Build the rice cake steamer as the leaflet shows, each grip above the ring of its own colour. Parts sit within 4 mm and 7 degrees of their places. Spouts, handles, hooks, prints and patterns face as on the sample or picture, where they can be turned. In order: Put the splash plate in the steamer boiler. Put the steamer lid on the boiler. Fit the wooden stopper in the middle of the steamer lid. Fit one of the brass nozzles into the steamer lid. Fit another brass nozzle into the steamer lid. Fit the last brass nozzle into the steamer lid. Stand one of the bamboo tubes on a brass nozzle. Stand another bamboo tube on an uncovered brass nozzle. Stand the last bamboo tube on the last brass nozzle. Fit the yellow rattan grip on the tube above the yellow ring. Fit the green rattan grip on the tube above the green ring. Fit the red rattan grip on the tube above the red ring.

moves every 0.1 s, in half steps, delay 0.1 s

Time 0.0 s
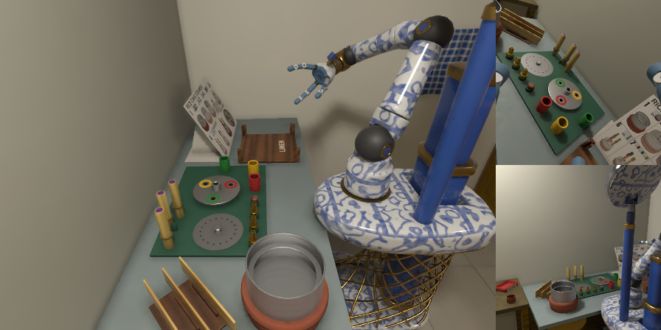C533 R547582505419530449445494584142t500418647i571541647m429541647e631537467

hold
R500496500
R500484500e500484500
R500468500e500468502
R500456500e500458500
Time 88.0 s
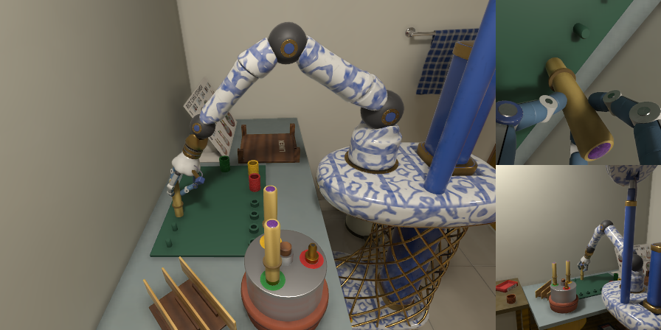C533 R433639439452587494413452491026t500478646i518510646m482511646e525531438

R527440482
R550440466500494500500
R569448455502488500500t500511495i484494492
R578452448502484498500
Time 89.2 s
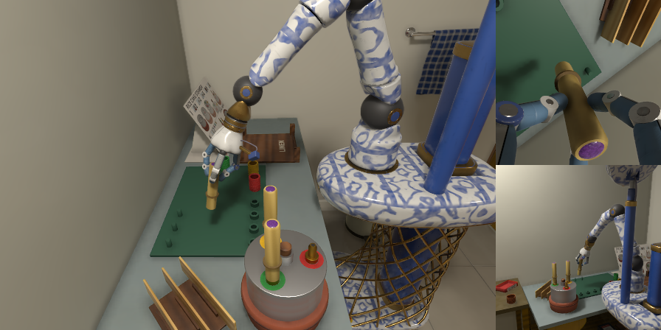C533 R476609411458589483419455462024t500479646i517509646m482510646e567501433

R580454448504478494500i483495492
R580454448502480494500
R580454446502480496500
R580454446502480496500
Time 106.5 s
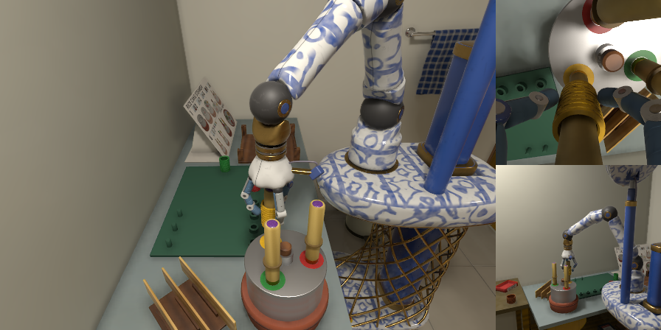C533 R508606368499600500430499428049t500467646i528516647m472517646e566507413

R500496500t500497500i503501500m497501500
R500486500t500496500i503502500m497502500
R500470500m497501500
R500442500i502501500
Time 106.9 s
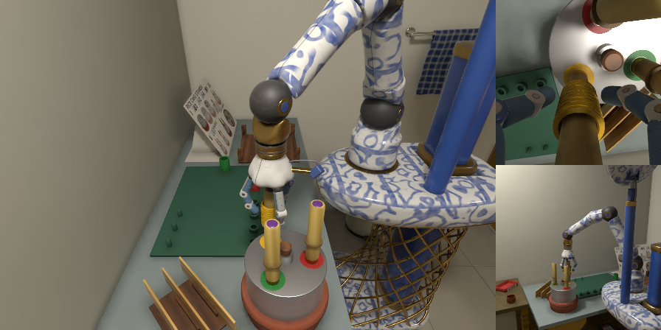C533 R508604368499600500430499428056t500464647i531518647m469518647e567506414

R500420500
R500412500
R498418502
R495442514498500500500
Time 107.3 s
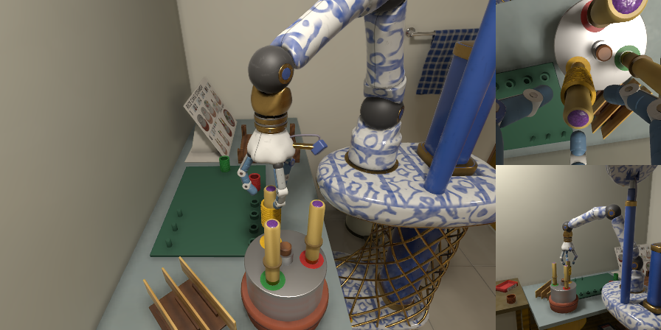C533 R508585368499600499430499428059t500463647i532519647m468518647e570503418

R490468533496502502500
R484488559493506511500
R480498580489510517500
R479508590488516523500
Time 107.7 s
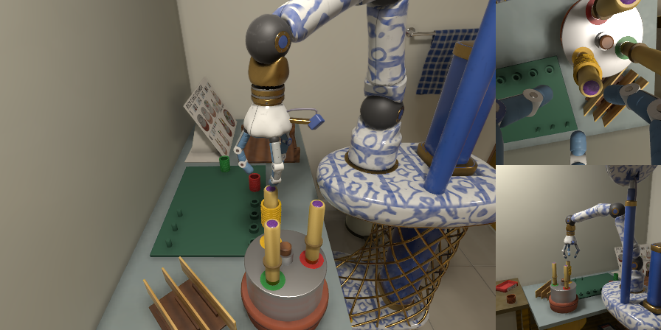C533 R505581377493600495428492431059t500463647i532519647m468518647e576500427

R479520588486520525500
R480532582486522525500
R478538582488522525500
R478544586492524521500
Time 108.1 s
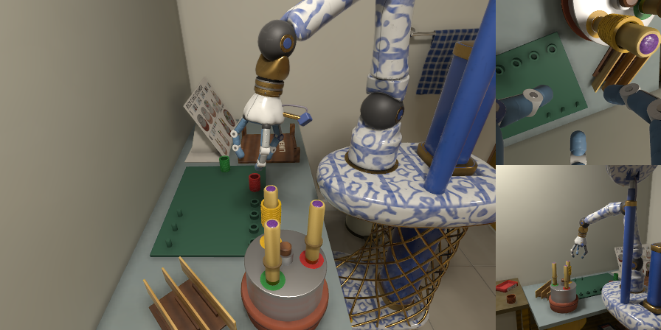C533 R500586396474596487422472444059t500463647i532519647m468518647e585497438

R477548590495526516500
R475548592499526510500
R475548592500526504500
R473548592500526500500
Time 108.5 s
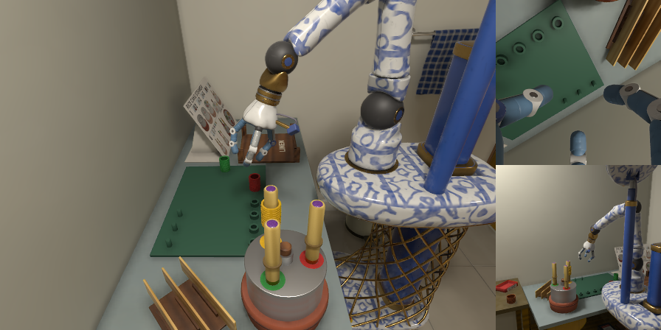C533 R494596415463592489417462460059t500463647i532519647m468518647e584497439

R473550592500526500500
R473550590502526500500
R473548590502526500500
R473548592500526500500e441514486
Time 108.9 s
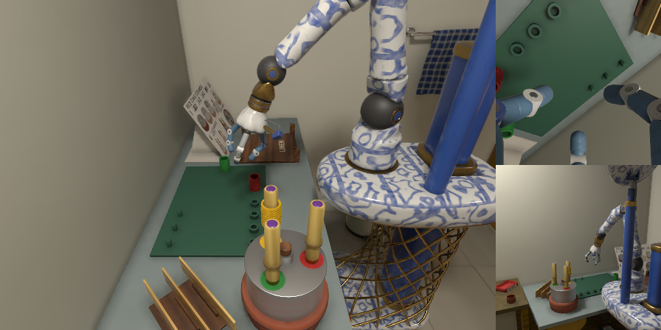C533 R489607435462592497410462477059t500463647i532519647m468518647e574499437

R473550592500526500500e437518493
R473550590500526500500
R473548592500526500500
R473548592500526502500
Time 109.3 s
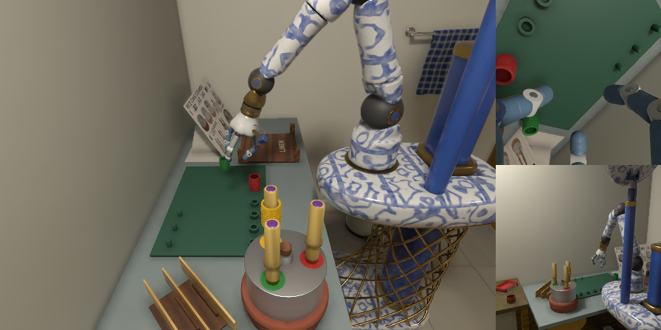C533 R483618455462593503407462495059t500463647i532519647m468518647e560503438

R475548590498526500500
R473548590495526492500
R473548590495526484500
R472546586492524479500
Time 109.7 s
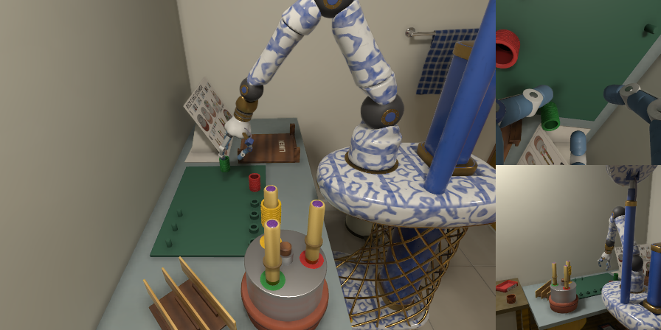C533 R477628475467594508407466513059t500462647i532519647m468518647e545512444

R472542582490522475500
R474542584488522473500
R474544584488522473500
R474542584490516477500
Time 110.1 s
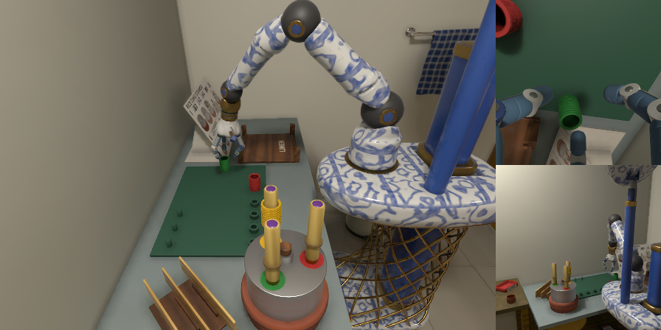C533 R472638493487599504406487531059t500462647i532519647m468518647e528529452

R476540576493510482500
R482530557495506490500
R489518537
R493506517
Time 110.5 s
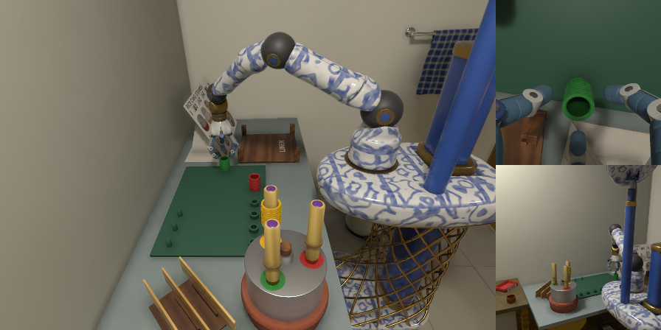C533 R468646507500600499408500538059t500462647i532519647m468518647e521543462

hold
hold
hold
R502506504
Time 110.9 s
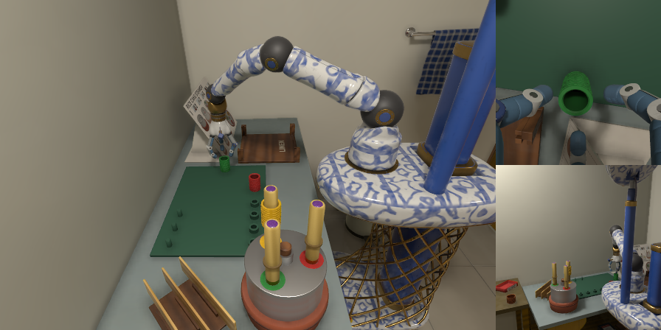C533 R467646508499600500407499538059t500462647i532519647m468518647e521543462

R503516508502502502500
R503534508
R502546504
R502546502e488528501
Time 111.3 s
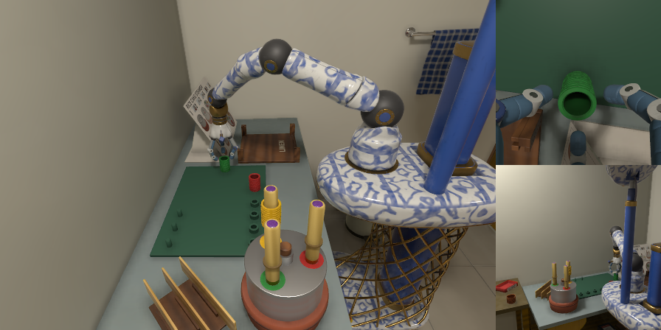C533 R467653510498600500408498539059t500462647i532519647m468518647e519547464

R502538502t500503500i497499500m502499500
R500526500t500505500i496498500m504498500
R500520500t500505500i496498500m504498500
Rt500505500i496497500m504498500
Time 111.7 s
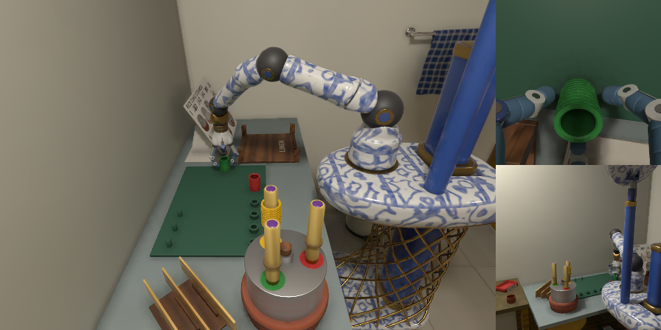C533 R467660510498600500408498539050t500467647i529517647m471517647e518551464

Rt500505500i496497500m504498500
R502500500t500505500i496497500m504498500
Rt500505500i496498500m504498500
Rt500505500i495498500m504498500
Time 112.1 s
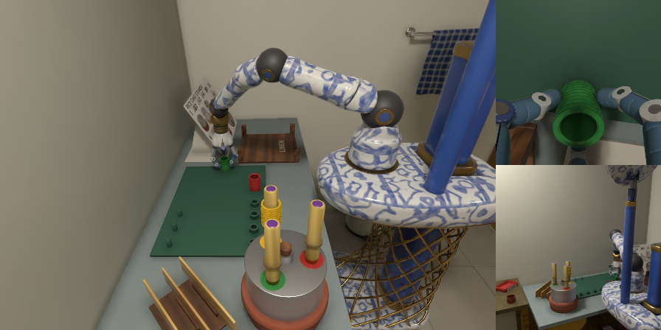C533 R468660510498600500408498539040t500473647i525514647m475515647e518551464

Rt500502500i495498500m504498500
Rt500507497i490494496m510494496
R498496500t500520491i475485486m525485486
R498492500500500498500t500531483i463479473m537478473
R500484500t500532481i462478470m538478471
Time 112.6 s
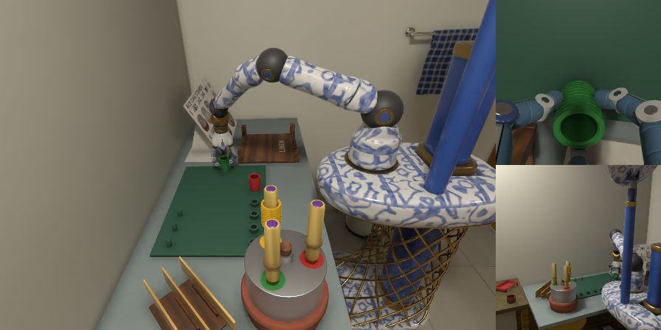C533 R467659510499600500408499539035t500475646i522513646m477513646e518551464

R502474498i463478471m538478472
R505452484500498500500t500531482i463478472
R507432463
R513432437500494500500
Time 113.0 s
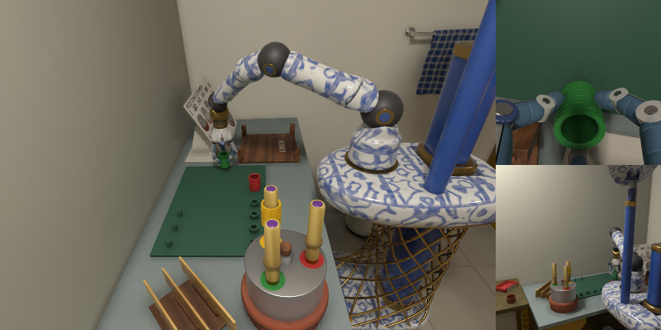C533 R469647504499600501407498538035t500476645i522513646m477514646e520543460

R520440414500488500500
R523444404500482498500
R523444402500480498500
R523446402498478498500
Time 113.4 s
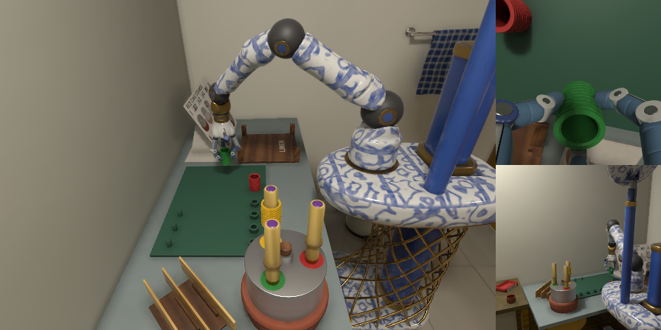C533 R473637487498600501404498527035t500476645i522513646m477514646e528528447

R523446404498478498500
R523446404500478498500e548450446
R523444402500476498500e550454448
R523446400500476498500e553458456
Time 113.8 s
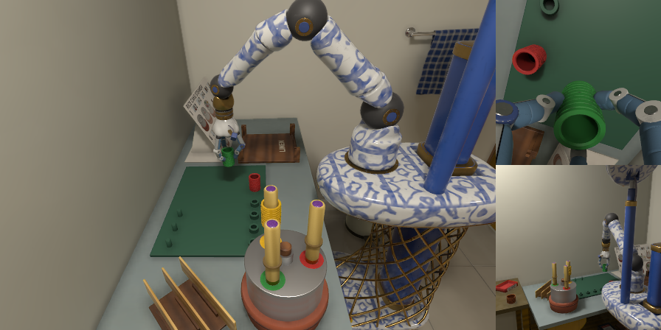C533 R478626466498600500401498511035t500476645i522513646m477514646e539517437

R523446404500478498500e555462464
R523446404498478498500e556466470
R523446404498478498500
R521446404500478500500
